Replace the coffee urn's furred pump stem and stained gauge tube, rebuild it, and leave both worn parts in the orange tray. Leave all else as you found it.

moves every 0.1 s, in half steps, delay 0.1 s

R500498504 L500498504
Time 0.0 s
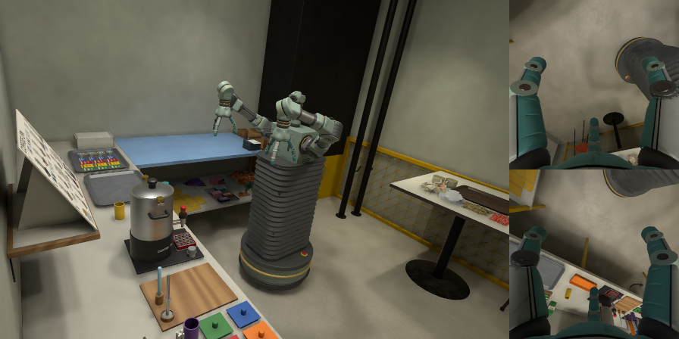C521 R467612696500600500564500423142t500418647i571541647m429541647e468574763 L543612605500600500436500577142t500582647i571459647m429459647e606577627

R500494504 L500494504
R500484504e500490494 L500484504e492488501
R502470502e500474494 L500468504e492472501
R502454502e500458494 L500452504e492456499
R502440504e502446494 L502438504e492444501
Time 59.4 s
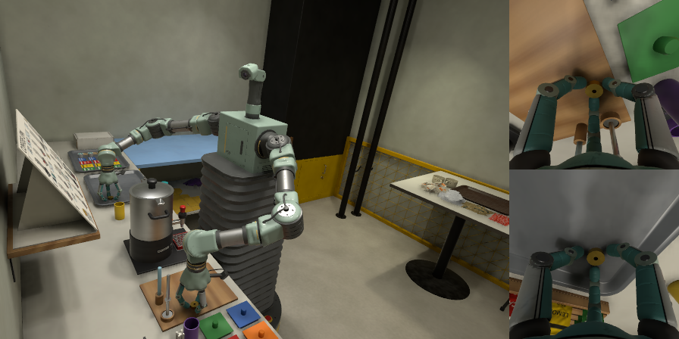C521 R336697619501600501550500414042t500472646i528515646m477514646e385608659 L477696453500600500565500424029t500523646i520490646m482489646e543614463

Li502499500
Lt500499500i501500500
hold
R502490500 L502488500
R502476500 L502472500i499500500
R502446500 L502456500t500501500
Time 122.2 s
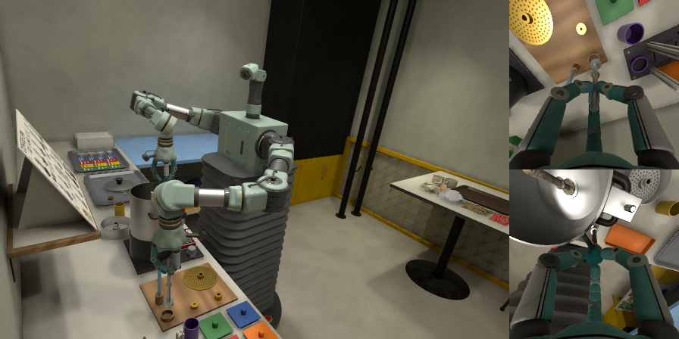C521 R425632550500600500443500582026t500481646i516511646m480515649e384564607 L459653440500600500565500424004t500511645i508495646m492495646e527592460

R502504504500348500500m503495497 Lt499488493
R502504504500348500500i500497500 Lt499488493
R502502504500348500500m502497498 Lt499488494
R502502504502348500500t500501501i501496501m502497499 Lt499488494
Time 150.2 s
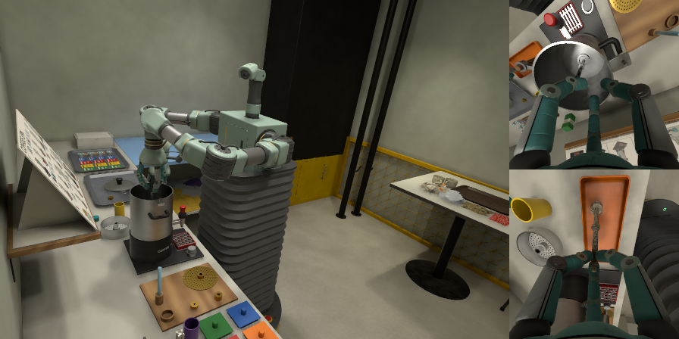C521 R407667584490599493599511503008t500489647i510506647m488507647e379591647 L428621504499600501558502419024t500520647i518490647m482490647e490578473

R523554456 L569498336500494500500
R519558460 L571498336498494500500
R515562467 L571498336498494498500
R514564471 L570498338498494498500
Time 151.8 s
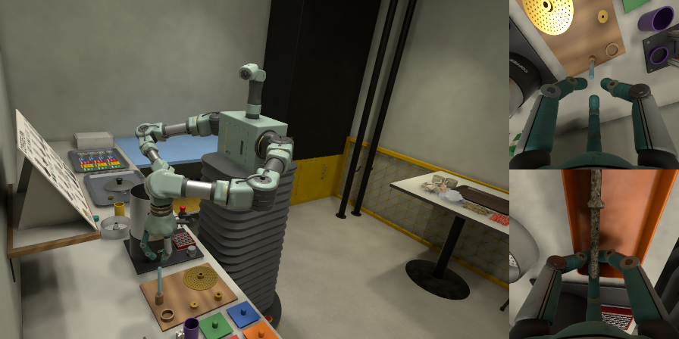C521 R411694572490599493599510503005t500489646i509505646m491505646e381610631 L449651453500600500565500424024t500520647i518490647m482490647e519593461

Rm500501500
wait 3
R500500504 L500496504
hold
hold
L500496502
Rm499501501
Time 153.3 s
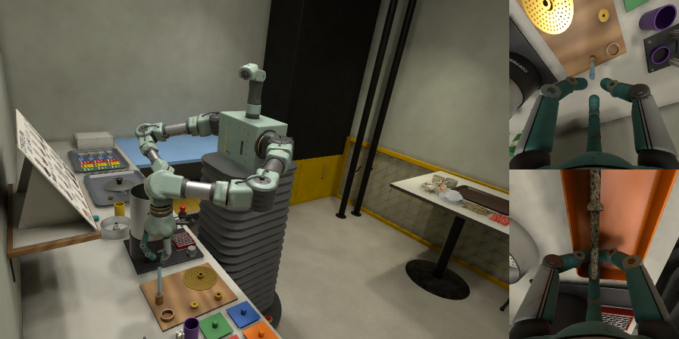C521 R411694573490599493599510503019t500483646i514508646m485509646e381610632 L449654454500600500565500424023t500519647i517490647m483491647e519595461

L500564506
L502550504
Rm499500501 L502528502
R500496502m501499501
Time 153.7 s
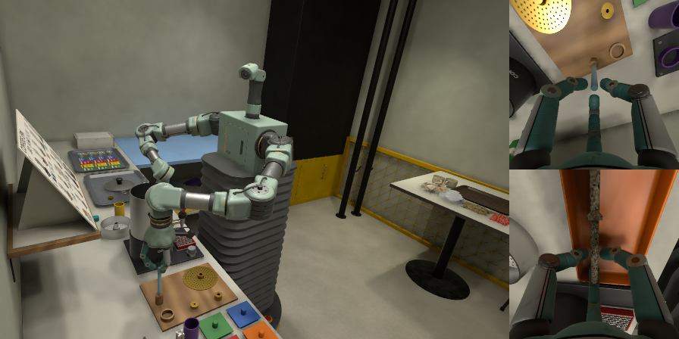C521 R411694572490599493599510503025t500481646i516509646m479512646e381610631 L448664454500600499565500424022t500519647i517490647m483491646e519602462

R500486502m502499501
R500472502m503498500
R502448502m504498499
R502424502
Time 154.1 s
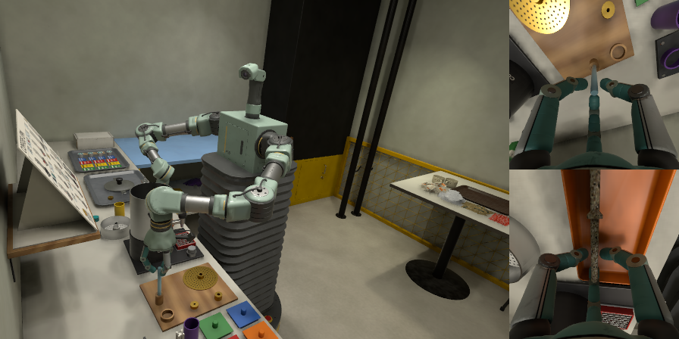C521 R411692573490599493599510503024t500481646i516509646m481511647e381608632 L448665454500600499565500424022t500519647i517490647m483491646e519602462

R500390500
R500360500502502498500m501499500e484408503
R502338500504502496500
R502328502506504494500
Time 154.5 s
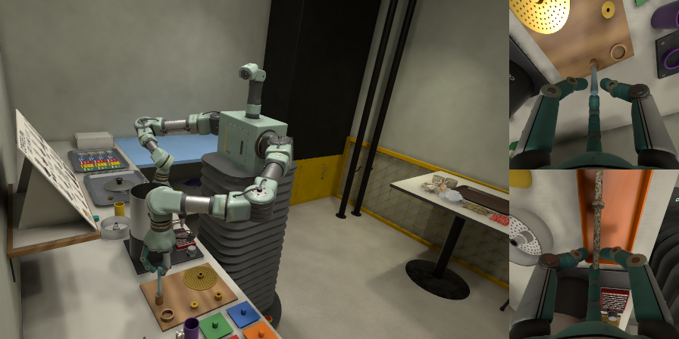C521 R411675572490599493599510503022t500481646i516509646m483510646e378595633 L448665454500600499565500424022t500519647i517490647m483491646e519602462

R502324502505504492500
R502324500505506492500
R506324494505506490500
R513330483505506490500
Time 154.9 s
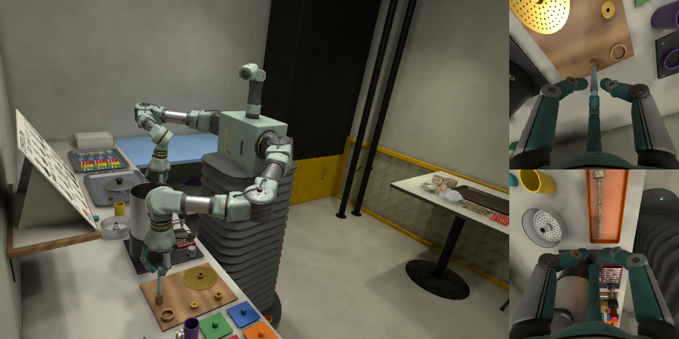C521 R411647572494600496600506500022t500481646i516509646m484509647e378578634 L448665454500600499565500424022t500519647i517490647m483491646e519602462

R531350457505504492500e516404447
R549374430505504492500
R563410405
R568442394
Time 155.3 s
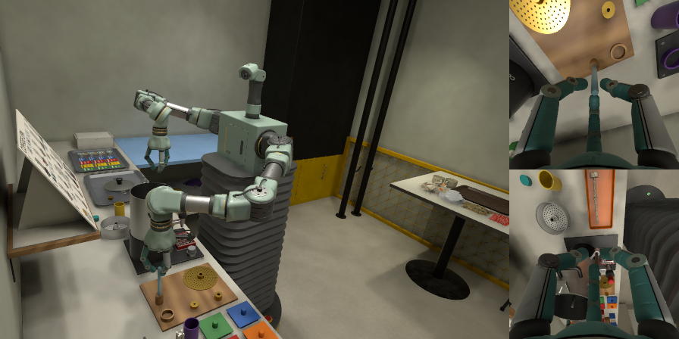C521 R415623565499600499600501498022t500481646i516509646m484509647e381564623 L448665455500600499565500424022t500519647i517490647m483491646e519602462

R559468411
R543484436
R523492466
R511496487
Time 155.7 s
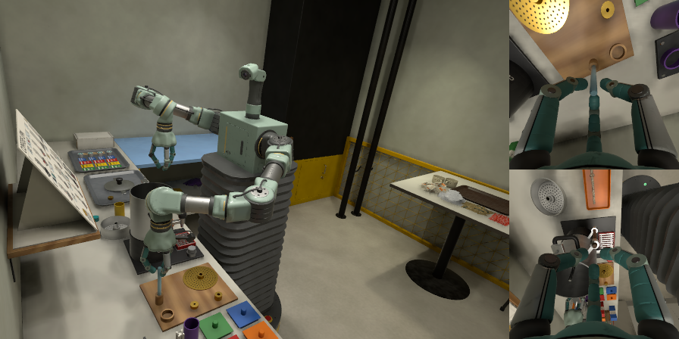C521 R424618551500600500600500497022t500481646i516509646m484509647e385561608 L448665454500600500565500424022t500519647i517490647m483491646e519602462

hold
hold
hold
hold
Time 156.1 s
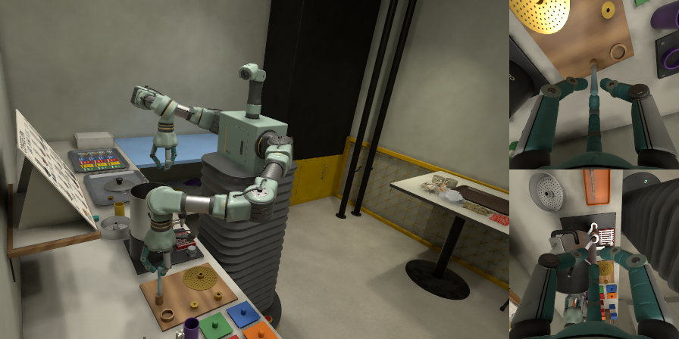C521 R425618550500600500600500497022t500481646i516509646m484509647e385561607 L448665454500600499565500424022t500519647i517490647m483491646e519602462

R500508504t500501499i498499499m503499499
R498522506t500502499i497498499
R498548506500500498500t500501500i498499499m502499499
R498568506t500501500m501499499
R498578506i499500500
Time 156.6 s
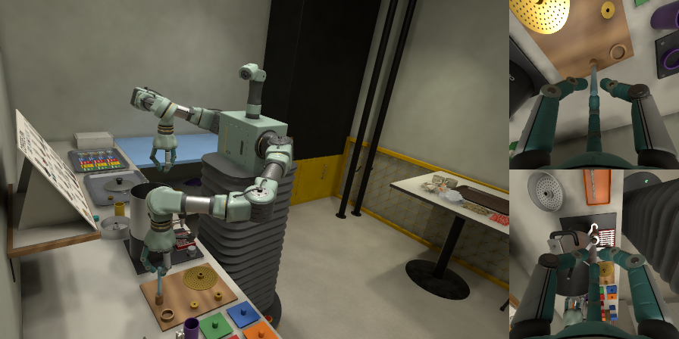C521 R425622550500600500600500497017t500483646i514508646m486508646e384565607 L448665454499600499565500424022t500519647i517490647m483491646e519602462

R500574504m501499500
R500560504
R502540504
R500522504i500499500
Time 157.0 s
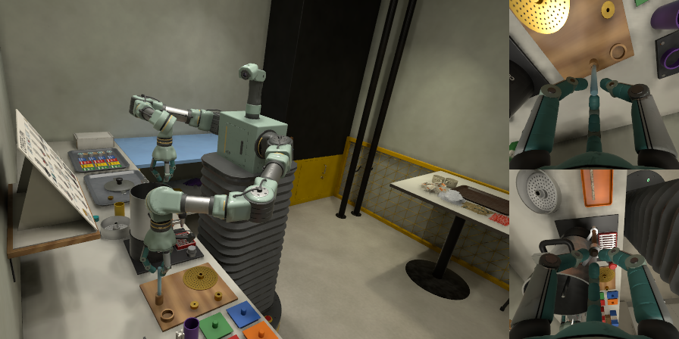C521 R425634550501600500600499497016t500483646i513508646m487508645e383573607 L448665454500600499565500424022t500519647i517490647m483491646e519602462

Rt500501500i499499500
R500502502
Rt500500501i502501501m498501501
Rt500499501
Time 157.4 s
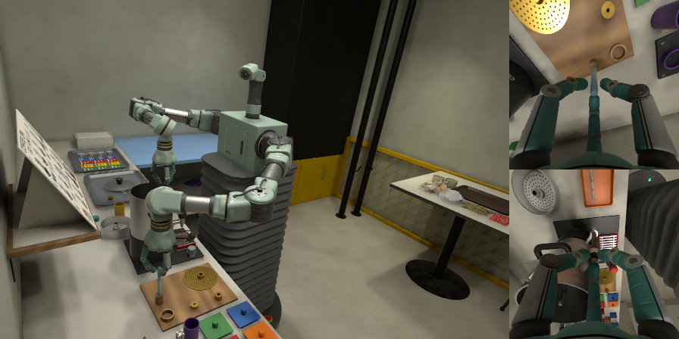C521 R424636550501600500600499497017t500483646i514508646m486508646e383574607 L448665454500600499565500424022t500519647i517490647m483491646e519602462

hold
Rt500505500i496498500m503498500
Ri496498500m504498500
Rt500505500
Rt500501500i499500500m501500500
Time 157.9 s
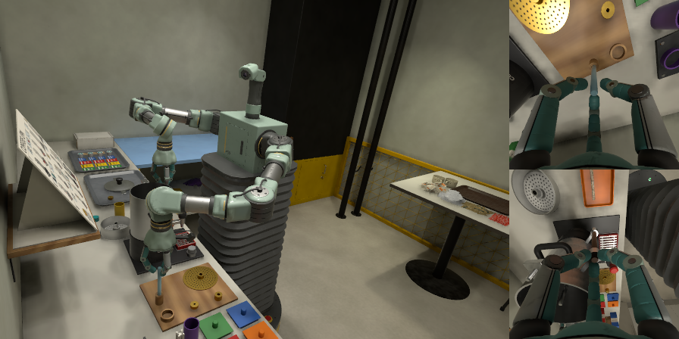C521 R425636550501600500600499497012t500487647i512507647m487507647e383574607 L448665454500600499565500424022t500519647i517490647m483491646e519602462

Rt500504498i494497497m505497497
Rt500505498i493496497m506496497
hold
R500496502i495497498
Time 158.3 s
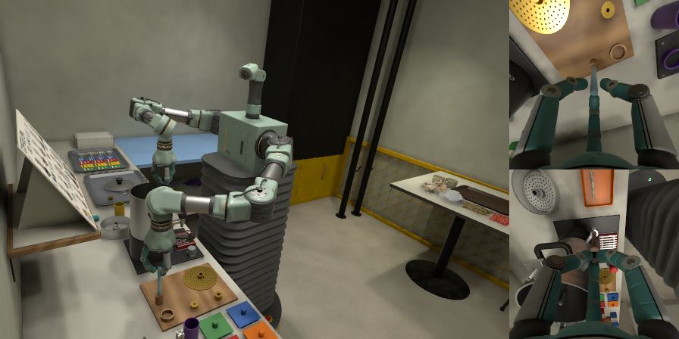C521 R425636550501600500600499497009t500489646i510506646m488506646e383574607 L448665454499600499565500424022t500519647i517490647m483491646e519602462

R500492502m506497497
R500488502
R500480504t500502499i496498498m505498498
R502476504
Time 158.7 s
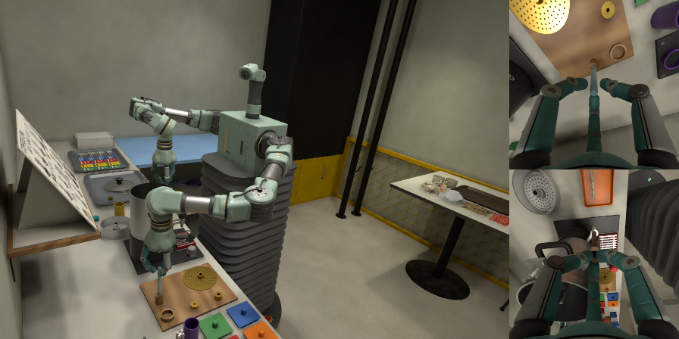C521 R424635550501600500600499497008t500489646i510506646m488506646e383573607 L448665454500600499565500424022t500519647i517490647m483491646e519602462

R502476504
R502478504m504498498
R500484502502500498500
R496490500505500492500
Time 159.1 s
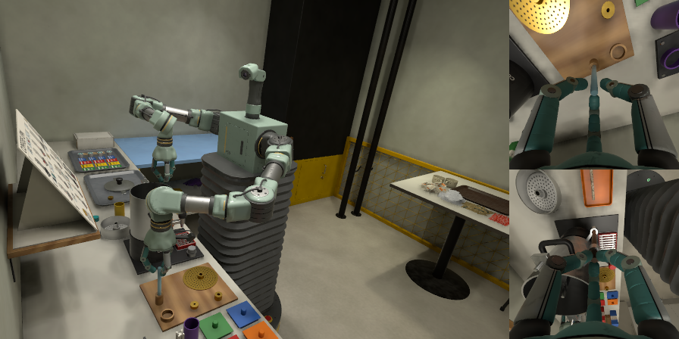C521 R425631550501600500600499497009t500489646i510506646m488506646e383571607 L448665454500600499565500424022t500519647i517490647m483491646e519602462

R496498498507500487500
R496504500
R498508502
R500512504
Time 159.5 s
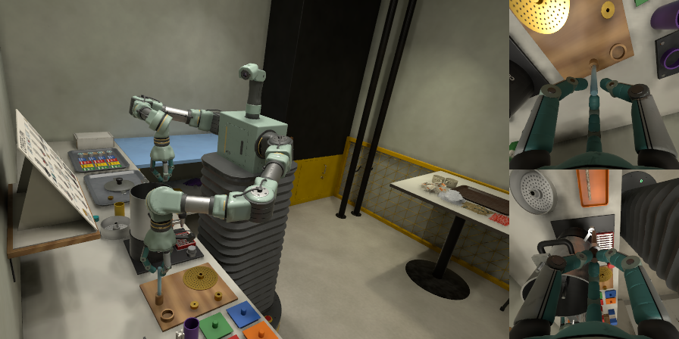C521 R424632550506600503600494497009t500489646i510506646m488506646e383572607 L448665454500600499565500424022t500519647i517490647m483491646e519602462

R502514504
R504514504
R502516504
Rt500503499i496497498m505498498
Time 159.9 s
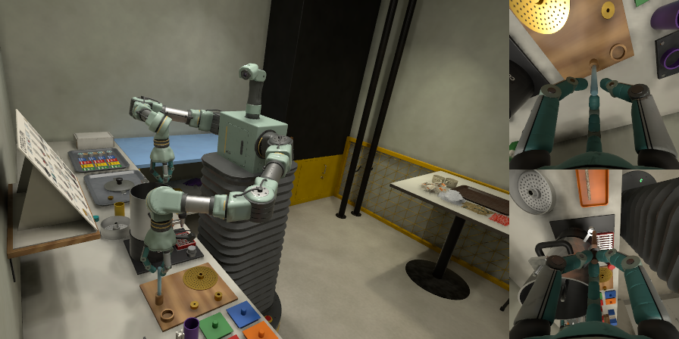C521 R424634550506600503600494497008t500489646i510506646m489506646e383573607 L448665454499600499565500424022t500519647i517490647m483491646e519602462

R500506502t500503498
R500496504i495497498
R502490504498500504500
R504488506495500510500
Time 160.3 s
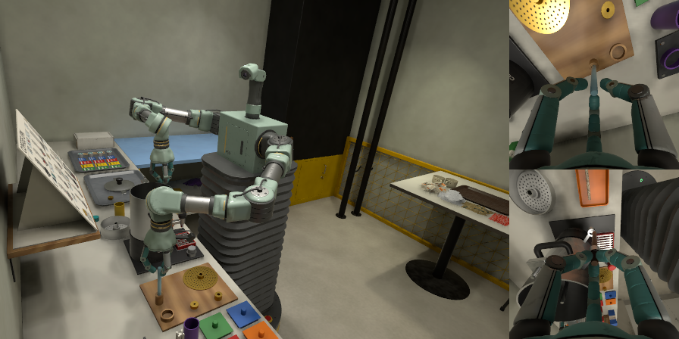C521 R424634550506600503600494497008t500489646i510506646m489506646e383573607 L448665454500600499565500424022t500519647i517490647m483491646e519602462

R506488504493500513500t500502499i496498498m504499498
hold
hold
hold
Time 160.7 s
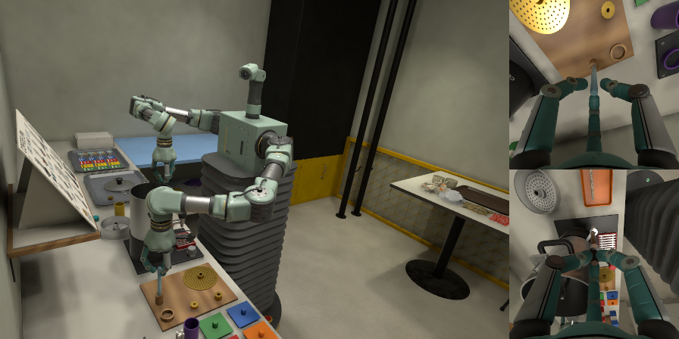C521 R425633550501600500600499497009t500489646i510506646m488506646e383572607 L448665454499600499565500424022t500519647i517490647m483491646e519602462

hold
R500482504
R500466504
R500442504
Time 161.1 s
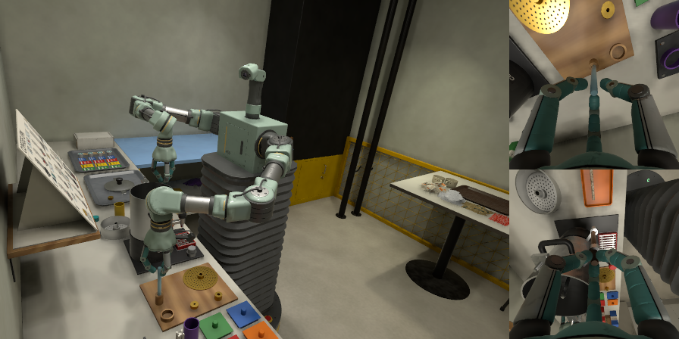C521 R424631550501600500600499497009t500489646i510506646m489506646e383570607 L448665454500600499565500424022t500519647i517490647m483491646e519602462

R502428504
R502418504
R502414502
R500412502
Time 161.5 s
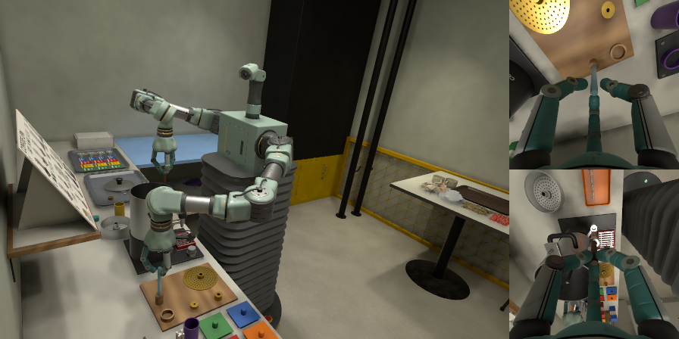C521 R425619550501600500600499497009t500489646i510506646m489506646e385562608 L448665454500600499565500424022t500519647i517490647m483491646e519602462

R500412502
R502412504
R502410504
R501404508i496499498m503498499
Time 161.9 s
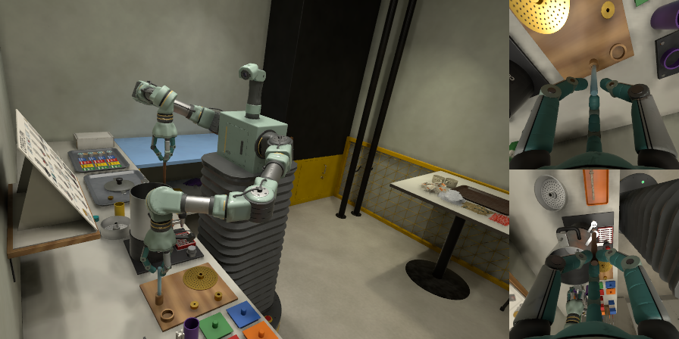C521 R424605550500600500600500497009t500489646i510506646m488506646e387553609 L448665454500600499565500424022t500519647i517490647m483491646e519602462

R495402518
R484420547498500502500
R468446583
R451474620496498504500
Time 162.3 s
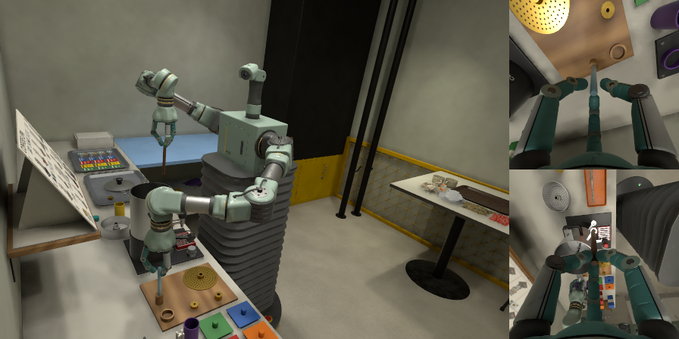C521 R422592555500600500600500497009t500489646i510506646m488506646e389545617 L448665454499600500565500424022t500519647i517490647m483491646e519602462

R441492647496498504500
R436508659496496506500
R437522663498496506500
R440542657498496506500i496498498m505498498
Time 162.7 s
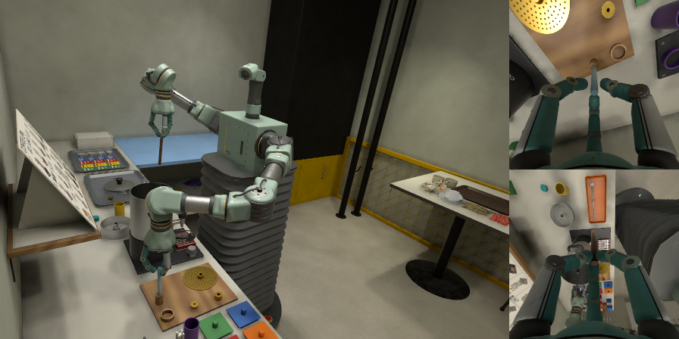C521 R412592579497600497600503499009t500489646i510506646m488506646e387549644 L448665455500600499565500424022t500519647i517490647m483491646e519602462

R443564647498496506500t500503499
R450590630498496506500i495497497m506498497
R457614612496496506500
R467638589496496506500
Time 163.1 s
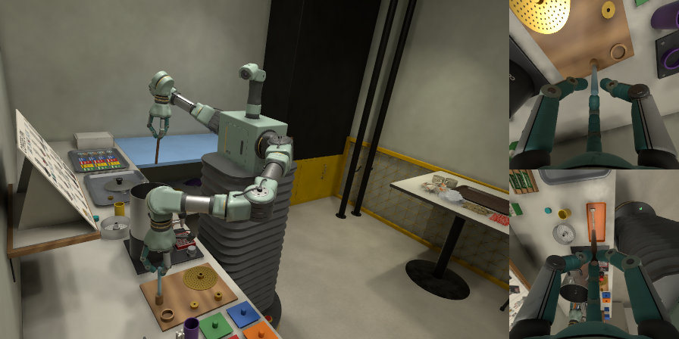C521 R403605601494600495600506501008t500489646i510506646m489506646e389562670 L448665455500600499565500424022t500519647i517490647m483491646e519602462

R477654566496496506500
R487664543498498506500m505498498
R494666523498498506500e513566533
R497658510
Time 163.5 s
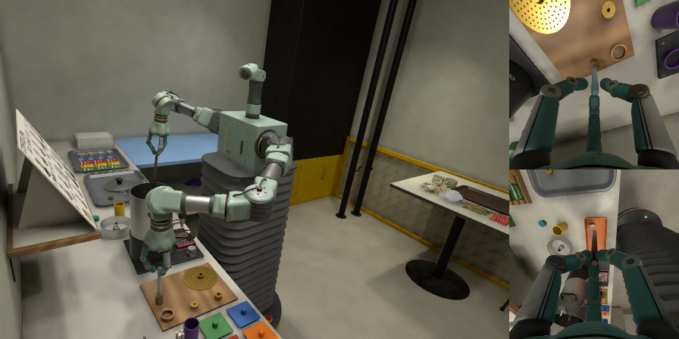C521 R399631610491599494600509502008t500489646i510506646m489506646e393577683 L448665455500600499565500424022t500519647i517490647m483491646e519602462

R500644504
R504612502
R506580502
R506542502
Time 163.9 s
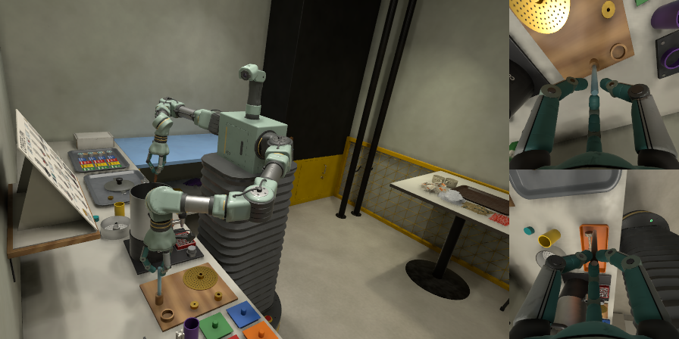C521 R399652610490599493599510503008t500489646i510506646m488506646e393584683 L448665455500600499565500424022t500519647i517490647m483491646e519603462

R504518502i496499498
Rt500502499m504498498
hold
hold
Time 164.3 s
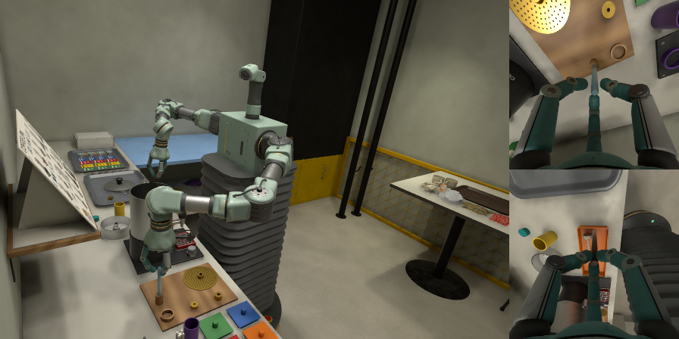C521 R399655611490599493599510503009t500489646i510506646m488506646e393585683 L448665455500600499565500424022t500519647i517490647m483491646e519603462

hold
hold
R502496500
hold
R504496500
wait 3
R505502490500498502500
R508508477
